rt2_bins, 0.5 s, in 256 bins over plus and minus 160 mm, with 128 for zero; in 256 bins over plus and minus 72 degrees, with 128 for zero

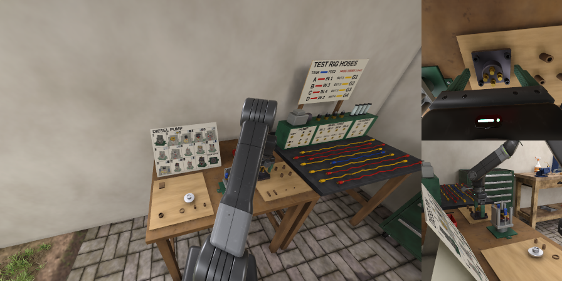R 606 -217 39, 0 0 -100, 37 -93 0, 102. Base. Camera -79 10 700, 83 11 -55, 13 -99 0

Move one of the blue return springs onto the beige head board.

0 123 135 210 128 128 128 184 128 128 128
